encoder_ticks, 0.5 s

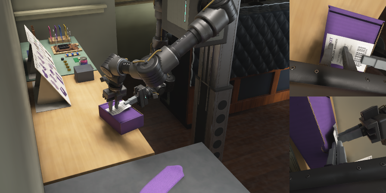R joints 2 10 -80 84 63 -5 -74, 404 -12 863, 96 25 -14, 14 4 99, 0. L joints 57 9 -83 79 -69 -28 73, 478 -2 864, 5 -23 -97, -97 -24 1, 24. Torso joints 883. Base. Camera 832 1291 1650, -33 -81 -48, -92 38 -1
2069,2161,1139,3002,2770,1994,1201,0,2701,2147,1098,2945,1267,1727,2877,24,883,0,0,2048

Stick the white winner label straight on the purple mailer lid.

2070,2170,1142,3049,2761,1938,1171,14,2694,2144,1092,2930,1281,1726,2862,24,882,0,0,2048
